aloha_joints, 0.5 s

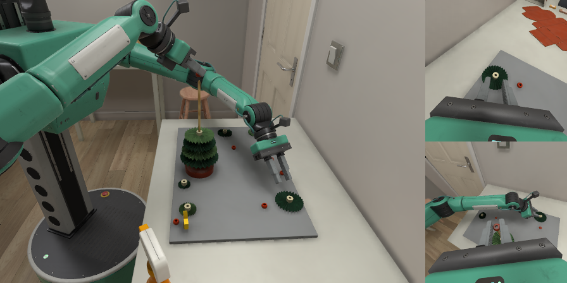R joints 99 36 -72 113 -96 63 27, 571 0 357, 44 63 -65, 82 -57 0, 16. L joints 74 15 -77 61 -106 40 -1, 845 -21 72, 54 -54 -65, -71 -71 0, 27. Torso joints 544. Base. Camera 829 -668 591, -25 80 -55, 95 32 2
[1.298, 0.261, -1.347, 1.058, -1.856, 0.700, -0.025, 0.25, 1.721, 0.636, -1.256, 1.979, -1.671, 1.100, 0.479, 0.15, 0.544, 0.000, 0.000, 0.000]

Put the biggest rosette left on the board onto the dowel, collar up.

[1.295, 0.239, -1.345, 1.021, -1.846, 0.693, -0.048, 0.25, 1.709, 0.638, -1.263, 1.987, -1.686, 1.091, 0.483, 0.14, 0.544, 0.000, 0.000, 0.000]
